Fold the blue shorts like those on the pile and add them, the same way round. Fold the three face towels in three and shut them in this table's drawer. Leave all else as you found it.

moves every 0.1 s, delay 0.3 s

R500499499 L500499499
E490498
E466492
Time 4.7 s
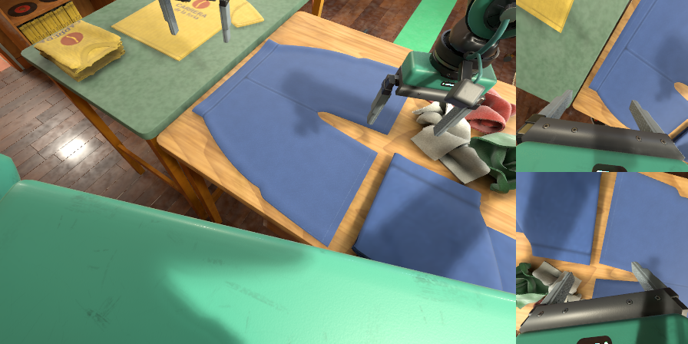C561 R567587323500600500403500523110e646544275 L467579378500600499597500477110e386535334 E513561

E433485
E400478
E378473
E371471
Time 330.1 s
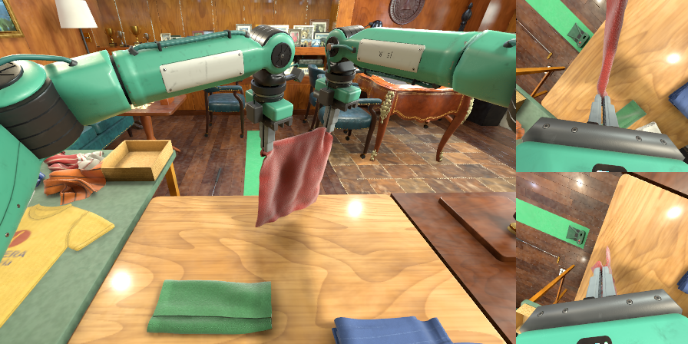C532 R545563408500599516550514415004e586515315 L499565380500599517551515415004e421523321 E500532

R479497494502511502500 L470498511502510502500
R478498495502510502500 L471498511502510503500
R477498495501510502500 L471498512501510503500
R477498495501510502500 L472498512501509502500
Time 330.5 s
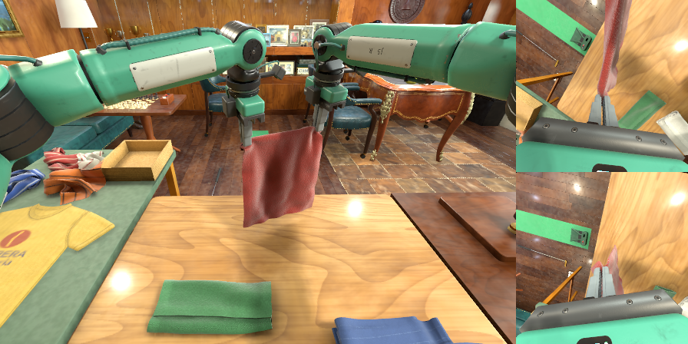C532 R536562406500598519536518408004e583512314 L487564384500598519536518408004e412524319 E500532

R476498495501509502500 L472499512502509502500e487503497
R475498495502509502500 L472498512502509502500
R475498495502509502500 L472497513502509502500
R476499495501509502500 L472499513501509502500
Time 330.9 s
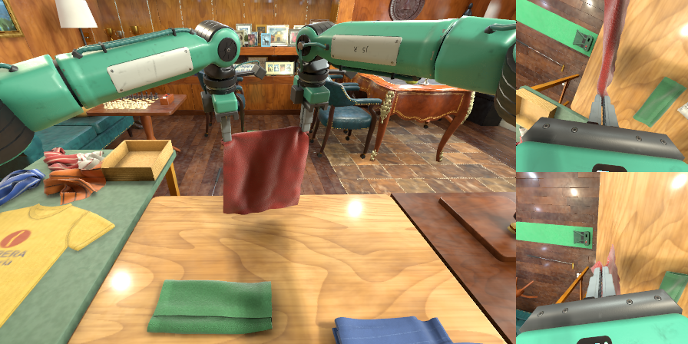C532 R528562404500598520523520405004e578510314 L476564389500598520524520405004e406526318 E500532

R475500496501509502500 L472499514501509502500
R476499496501508502500 L474499513502508502500
R481498496501506501500 L479499510502507502500
R487498497501505501500 L485499507501505502500e499500500
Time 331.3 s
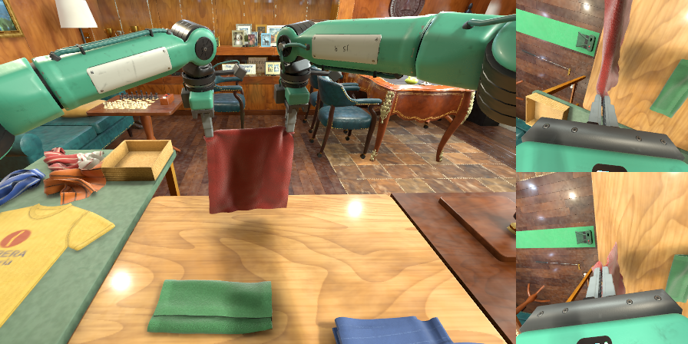C532 R517562403500598522510522403004e571509315 L464564395500598522510522403004e400528317 E500532

R494499498 L493498503
L499498500
hold
hold
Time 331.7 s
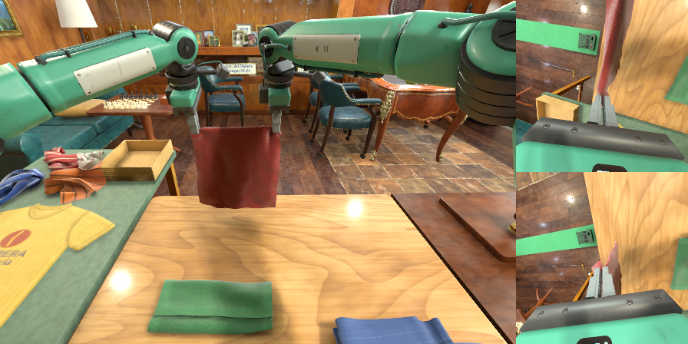C532 R509562402501597523501523403004e567509315 L456564400500597524501524403004e398528316 E500532

hold
hold
L502499498500501500500
R502500498
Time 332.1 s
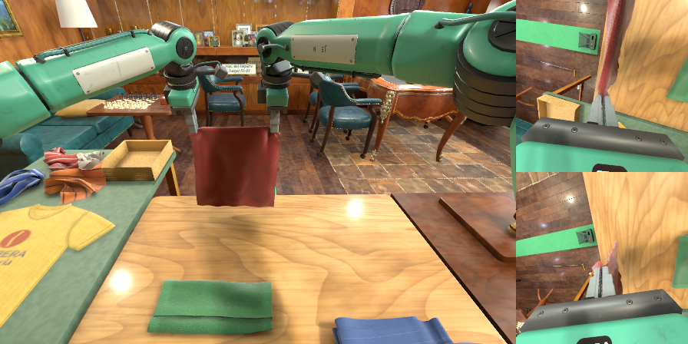C532 R509562402500597523501523403004e566509315 L455564400500597524501524403004e398528316 E500532

hold
L501499499
R501498499
hold
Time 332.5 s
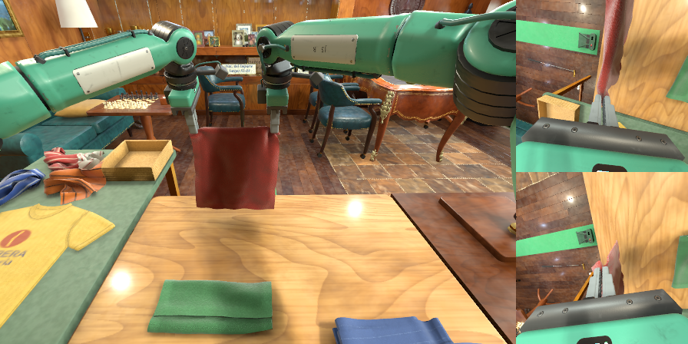C532 R509562402500597523501523403004e567509315 L456564400500597524500524403004e398528316 E500532

hold
hold
hold
hold
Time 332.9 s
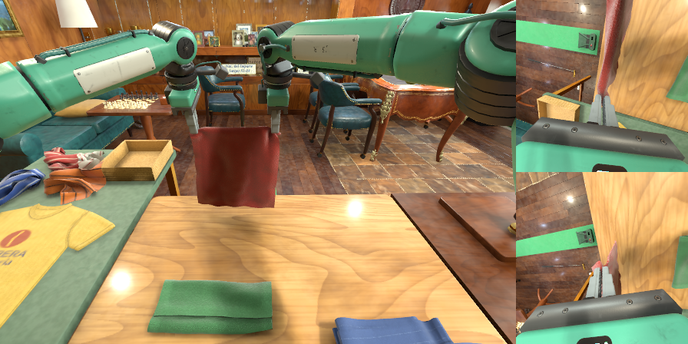C532 R509562402500597523501523403004e567509315 L456564400500597524500524403004e398528316 E500532

hold
hold
hold
hold
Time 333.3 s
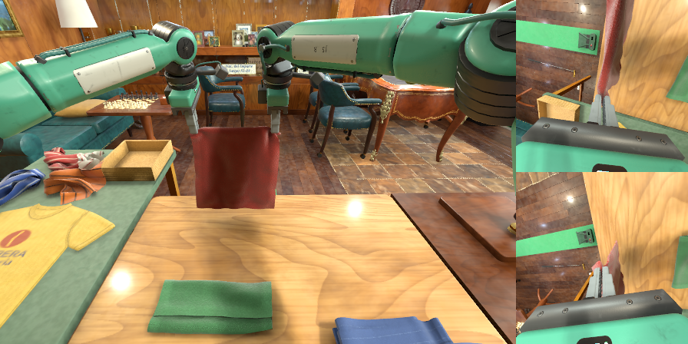C532 R509562402500597523501523403004e567509315 L456564400500597524500524403004e398528316 E500532

hold
hold
hold
hold
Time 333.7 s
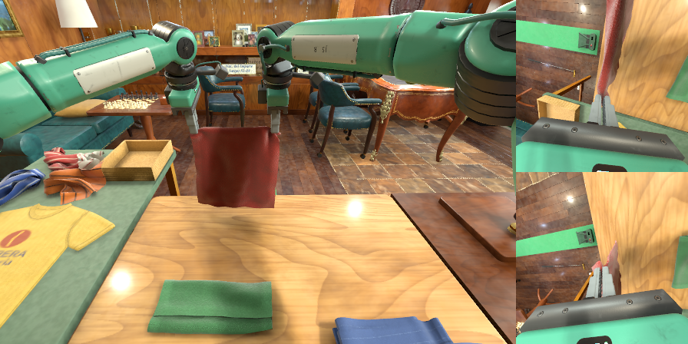C532 R509562402500597523501523403004e567509315 L456564400500597524500524403004e398528316 E500532

hold
hold
R501504498 L500503498
R502510497501501500500 L500509497
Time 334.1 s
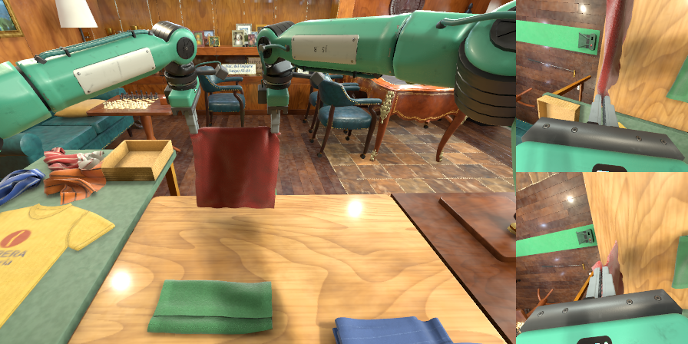C532 R509562402500597523501523403004e567509315 L456564400500597524500524403004e398528316 E500532

R502516494 L500515494
R502519491500500501500 L500518491
R502519487e507500499 L500518487500499500500
R502517483e507498498 L501517484
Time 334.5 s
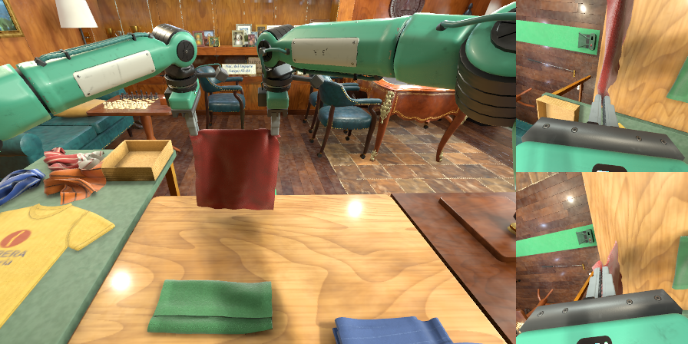C532 R509565401501597524500524403004e568509315 L456567399500597524500524403004e396530316 E500532

R501514480 L500516481
R501514480499500500500 L500515480
R501515480 L500515480499500500500
R501515481 L501515481e491504496
